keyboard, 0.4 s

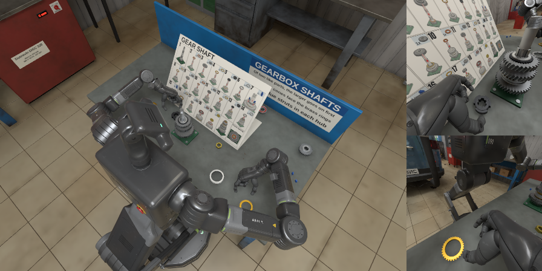R 178 1079 336, -9 86 -50, -99 -1 17, 39, tips 15 10 125, 15 84 125, 6 44 74, -10 40 66, -22 39 60. L -178 1082 815, 11 86 -49, -98 0 -22, 44, tips 15 -7 120, 15 -87 121, 6 -43 74, -10 -40 66, -21 -39 59. Base. Camera 1924, -1 86 51, 100 1 0

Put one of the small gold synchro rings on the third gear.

R> d15 f6 s25 q6
